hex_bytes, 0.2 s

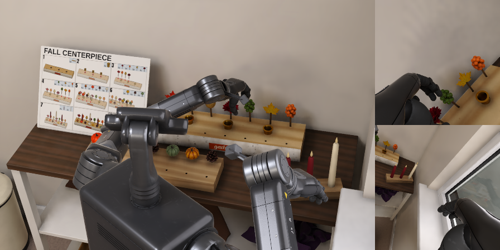R 162 987 908, 0 100 0, 72 0 69, 96, tips 15 -12 123, 21 106 124, 4 106 125, -13 107 122, -28 104 102. L 101 1267 1638, 15 96 24, -51 28 -81, 48, tips 15 -15 125, 24 -78 125, 7 -79 125, -10 -40 66, -22 -40 59. Base. Camera 1446, -4 63 77, 100 6 0

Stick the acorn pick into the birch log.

8007FC7FF80080080000080080080080080080080080080080080080080080080061F98D7DF7DF7E47837F9800800800800800800800800800800800800800800800800800800
